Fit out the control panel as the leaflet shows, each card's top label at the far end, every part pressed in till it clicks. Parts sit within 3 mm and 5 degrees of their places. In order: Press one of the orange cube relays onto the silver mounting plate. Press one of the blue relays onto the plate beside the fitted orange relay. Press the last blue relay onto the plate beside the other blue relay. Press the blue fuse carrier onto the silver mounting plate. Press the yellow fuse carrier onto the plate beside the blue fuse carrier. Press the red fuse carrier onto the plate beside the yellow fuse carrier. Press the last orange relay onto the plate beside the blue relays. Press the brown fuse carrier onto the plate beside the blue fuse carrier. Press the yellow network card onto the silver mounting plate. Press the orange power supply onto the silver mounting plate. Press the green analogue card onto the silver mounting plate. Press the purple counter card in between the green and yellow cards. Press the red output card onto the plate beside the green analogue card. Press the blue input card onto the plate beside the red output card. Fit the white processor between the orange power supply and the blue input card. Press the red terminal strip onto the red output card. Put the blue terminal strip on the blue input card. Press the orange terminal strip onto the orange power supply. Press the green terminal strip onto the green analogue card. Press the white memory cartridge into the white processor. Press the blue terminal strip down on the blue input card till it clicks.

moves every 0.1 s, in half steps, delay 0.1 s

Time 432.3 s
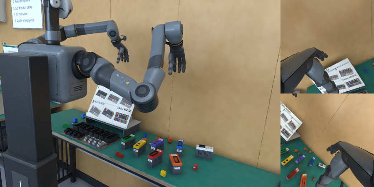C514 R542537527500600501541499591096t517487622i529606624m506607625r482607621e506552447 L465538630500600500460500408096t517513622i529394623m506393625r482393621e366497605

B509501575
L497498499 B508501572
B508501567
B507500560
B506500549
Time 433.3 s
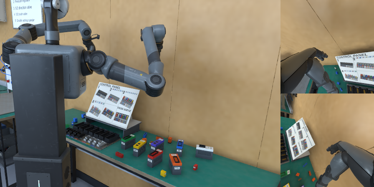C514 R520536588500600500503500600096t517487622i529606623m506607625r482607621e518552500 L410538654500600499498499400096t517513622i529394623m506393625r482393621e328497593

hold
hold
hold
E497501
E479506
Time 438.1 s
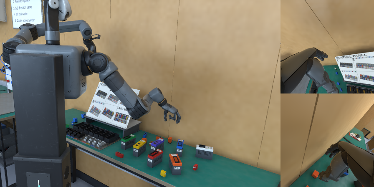C514 R559633602508598518595498468062t517508624i527586625m506586625r487540567e498586515 L411537654500600500497500400096t517513622i529394623m506393625r482393621e329497594

R508520503504512502500
R503508500
hold
hold
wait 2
R500504500t500502500i500497500m500497500
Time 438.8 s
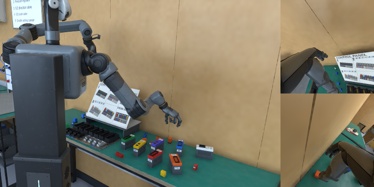C514 R561638603508598519592500460062t517508624i527586625m506586625r487540567e497587520 L411537654500600500497500400096t517513622i529394623m506393625r482393621e329497594

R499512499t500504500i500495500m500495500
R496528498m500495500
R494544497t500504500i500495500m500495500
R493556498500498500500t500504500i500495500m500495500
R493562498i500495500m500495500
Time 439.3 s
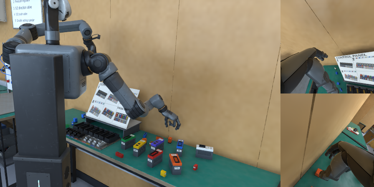C514 R560645603508598519592500461051t517512624i527580625m506580625r487540567e495588520 L411537654500600500497500400096t517513622i529394623m506393625r482393621e329497594

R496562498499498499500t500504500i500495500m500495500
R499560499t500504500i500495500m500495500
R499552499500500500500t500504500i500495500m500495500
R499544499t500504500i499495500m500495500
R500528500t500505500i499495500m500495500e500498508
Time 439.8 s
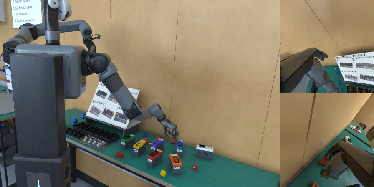C514 R559661602508598518592500462038t517518624i526572625m506572625r487540567e492590524 L411537654500600500497500400096t517513622i529394623m506393625r482393621e329497594

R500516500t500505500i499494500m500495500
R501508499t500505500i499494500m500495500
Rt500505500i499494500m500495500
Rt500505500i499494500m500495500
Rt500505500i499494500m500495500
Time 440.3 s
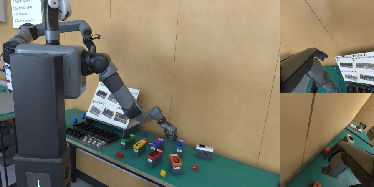C514 R559664602508598519592500462022t517525624i525563625m506564625r487540567e492590526 L411537654500600500497500400096t517513622i529394623m506393625r482393621e329497594

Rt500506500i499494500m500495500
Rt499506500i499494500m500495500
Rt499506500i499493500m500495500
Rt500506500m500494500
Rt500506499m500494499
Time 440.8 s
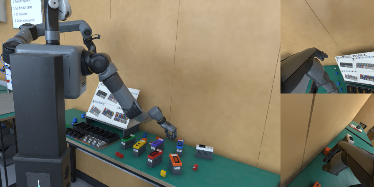C514 R559664602508598519592500462005t516534624i524554626m506556625r487540567e492590526 L411537654500600500497500400096t517513622i529394623m506393625r482393621e329497594

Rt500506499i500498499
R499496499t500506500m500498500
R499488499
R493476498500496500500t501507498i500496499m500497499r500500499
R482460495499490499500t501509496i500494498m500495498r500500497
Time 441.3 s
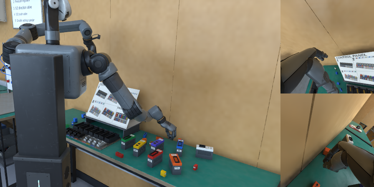C514 R559662602508598519592500462000t517540624i524553625m506552625r487540567e492590525 L411538654500600500497500400096t517513622i529394623m506393625r482393621e329497594

R464448487497480500500t500502499i500497499m500498499
R440442479494466500500t501502499r500500497
R415446473492454500500t501503499r500500497e507484404
R398456466492446500500e507474398
R390468463492440500500r500501498e504466398
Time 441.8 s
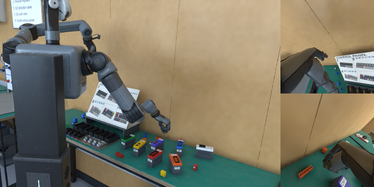C514 R544649597504599516599497490000t517540623i524552625m506550624r487540562e493589508 L411537654500600500497500400096t517513622i529394623m506393625r482393621e329497594

R387474463493436501500e505458405
R385478464494436503500e508452414
R384480463494436503500e510446425
R384482463494436505500e513440434
R385482461495436507500e516434444
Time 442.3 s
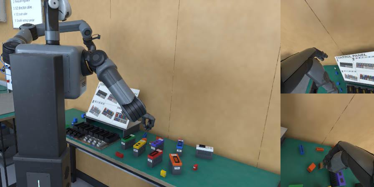C514 R513642587497599510589498546000t517541623i524552625m506550624r487541561e495577483 L411537654500600500497500400096t517513622i529394623m506393625r482393621e329497594

R385482461497436506500e517434454
R385482461498436507500e520434463
R387482463500438508500e524434475
R387484463501436510500e526436487
R387492463502436509500e527446500
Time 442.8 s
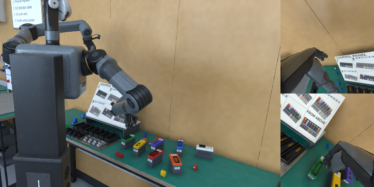C514 R483637577489599503548502588000t517541623i524552625m506550624r487541561e499560472 L411537654500600500497500400096t517513622i529394623m506393625r482393621e329497594

R387500463502436509500
R391514464502440511500
R402532465502446511500
R422546471504456510500
R446552479504468507500
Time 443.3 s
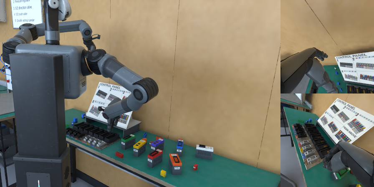C514 R453642567481598497493501600000t517541623i524552625m506550624r487541561e506554476 L411538654500600500497500400096t517513622i529394623m506393625r482393621e329497594

R468548489501480504500
R485534495500490503500
R496518498
R500508500
hold
